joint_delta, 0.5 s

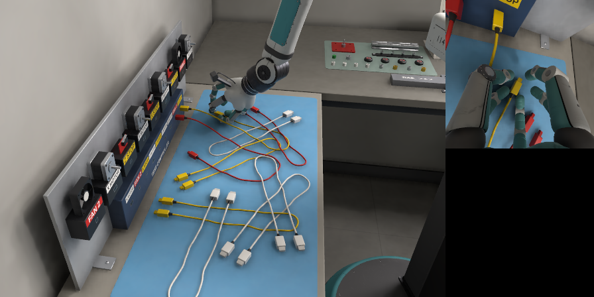R joints 34 69 96 14 -29 103, 585 -397 28, 49 -49 -72, -83 -52 -21, 41, tips 0 -29 146, 27 -9 147, 17 23 146, -16 23 146, -26 -9 146. Torso joints 896. Camera 723 708 688, -10 -80 -59, -99 14 -1

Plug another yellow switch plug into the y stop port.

R500508491501501498489t500507500i493503500m496494500r504494500l505501500
